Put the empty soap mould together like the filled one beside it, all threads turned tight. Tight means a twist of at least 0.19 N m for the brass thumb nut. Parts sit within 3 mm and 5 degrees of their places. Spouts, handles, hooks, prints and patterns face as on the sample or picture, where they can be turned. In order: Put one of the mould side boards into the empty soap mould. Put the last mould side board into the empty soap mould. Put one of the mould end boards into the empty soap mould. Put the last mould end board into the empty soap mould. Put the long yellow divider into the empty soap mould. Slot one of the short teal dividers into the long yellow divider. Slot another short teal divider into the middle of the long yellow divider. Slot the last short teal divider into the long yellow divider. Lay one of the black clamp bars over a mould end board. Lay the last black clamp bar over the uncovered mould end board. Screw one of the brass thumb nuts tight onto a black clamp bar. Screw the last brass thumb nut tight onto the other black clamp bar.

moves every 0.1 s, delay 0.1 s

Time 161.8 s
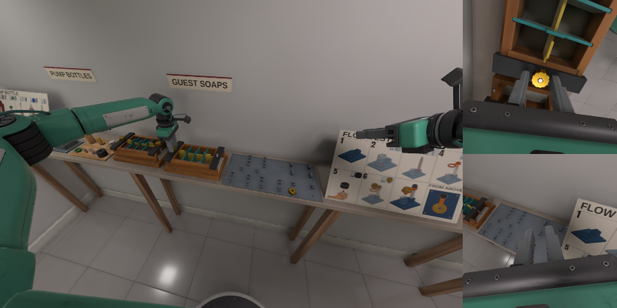C540 R587557337472557577594500534018e660556228 L430616393497600500497500400033e378549317

L499500498501446500500
L500499499501447499500
L500499499502447499500
L499499499502447500500e503497502
L499499499501446500500
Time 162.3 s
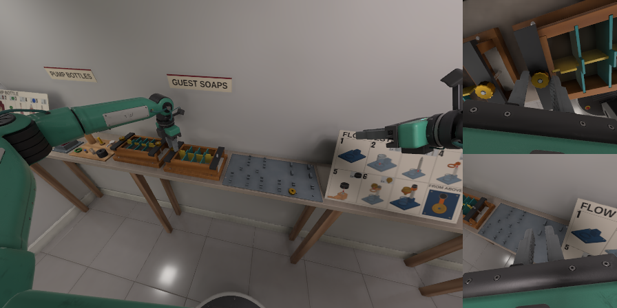C540 R587557337472557577594500534018e660556228 L431616392497600500581503442033e378548317

L500499499501447499500
L500500499502447499500
L499499499502447500500e503494501
L499499499501446500500
L500499499501447500500
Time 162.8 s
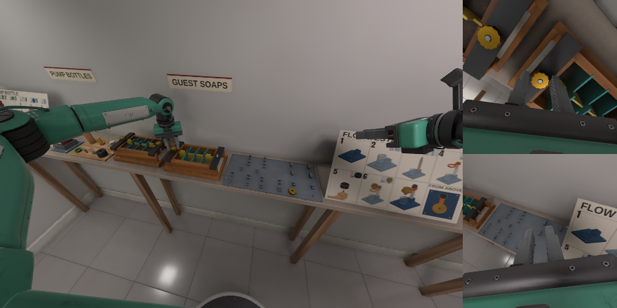C540 R587557337472557577594500534018e661556228 L430616393496600500593503536033e378546317

L500499499502446500500
L499499499502447500500
L499499499502447499500
L499499499501447499500e503495501
L499499499501448499500
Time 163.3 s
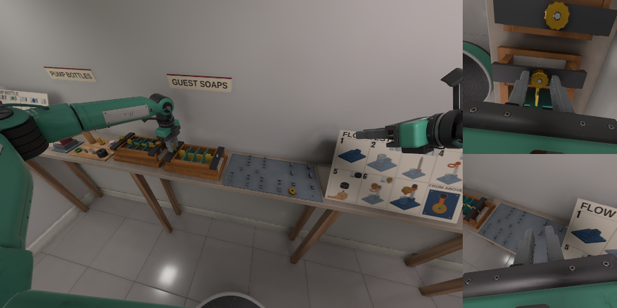C540 R587557337472557577594500534018e660556228 L430616392497600500522501598033e379544317

L500499499501455500500
L500500499501465500500
L500499499501480500500
hold
hold
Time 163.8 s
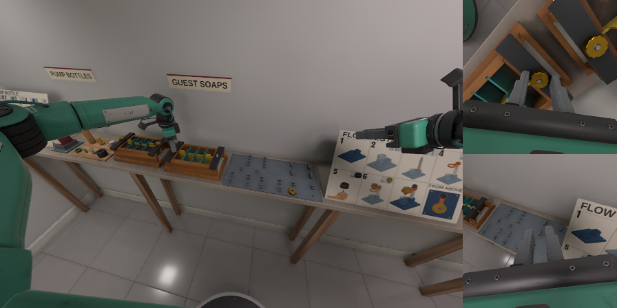C540 R587557337472557577594500534018e660556228 L430616392496600500461499592033e379542317

L500499499500501500491
hold
hold
L499499500
L499499500500502500500
L499499500500512500500
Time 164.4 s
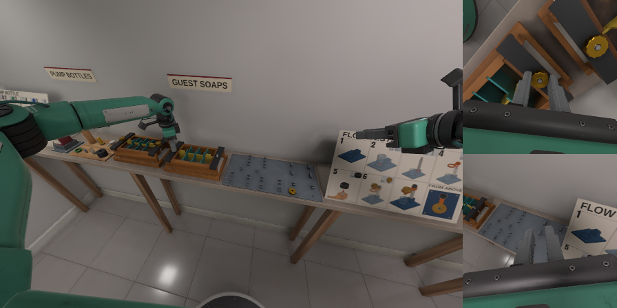C540 R587557337472557577594500534018e660556228 L430616392496600500462499592026e379542317

L499499500500526500500
L499499500499539500500
L499499500499548500500
L499499500499552500500e501502501
L499499500499554500500
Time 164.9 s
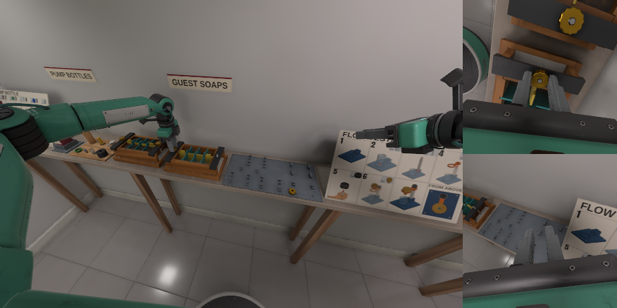C540 R587557337472557577594500534018e660556228 L430616392497600500522501598026e379544317

L499499500499554501500
L499499500499553501500
L499499499499553501500
L499499499499553500500
L499499499499553500500e501501501
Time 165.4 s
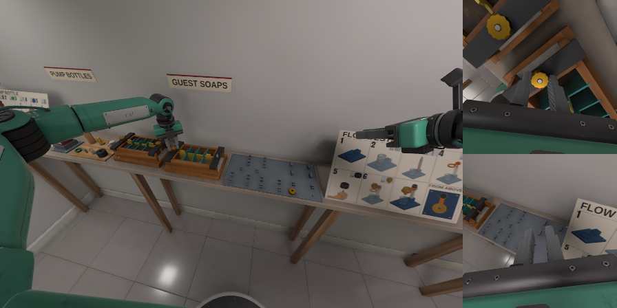C540 R587557337472557577594500534018e660556228 L431616392496600500593503537026e378546317

L499499499499553501500
L499499499499553501500
L499499499498552500500
L499499499498552500500
L499499500499552501500
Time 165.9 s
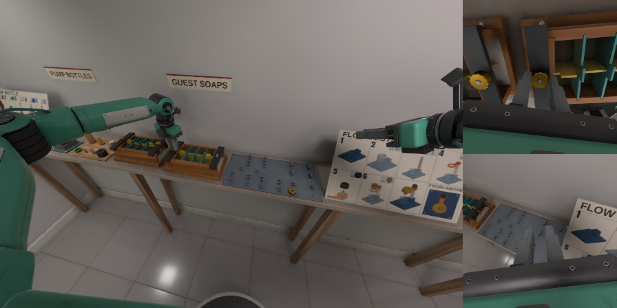C540 R587557337472557577594500534018e660556228 L431616392497600500587503452026e378547317

L499499500499552501500e502500501
L499499500499553500500
L499499500499553500500
L498499500499553500500
L498499500499552501500
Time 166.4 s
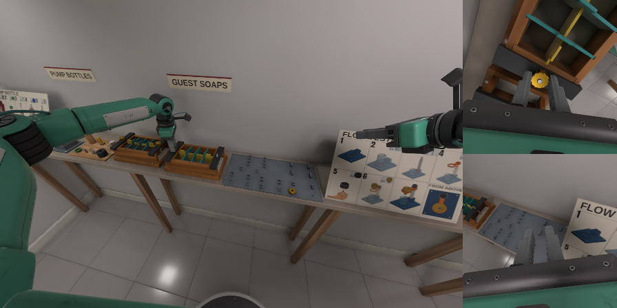C540 R587557337472557577594500534018e660556228 L431616392497600500509500400026e378548317

L498499500499552501500e502501502
L499499500499552501500
L499499500499552500500
L499499500499552500500
L499499500499553501500e503499502
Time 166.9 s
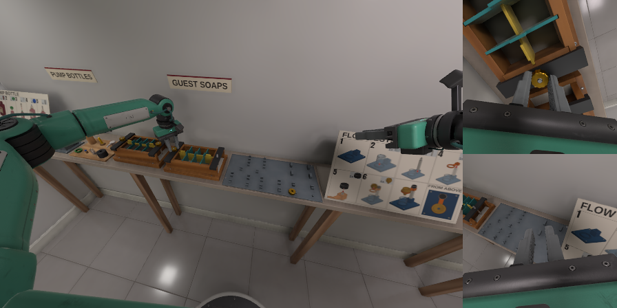C540 R587558337472557577594500534018e660556228 L431617392497600500418498443026e377550317

L498499500499552501500
L499499500499551501500
L499499499499544501500
L499499499499534501500
L499499499499519501500
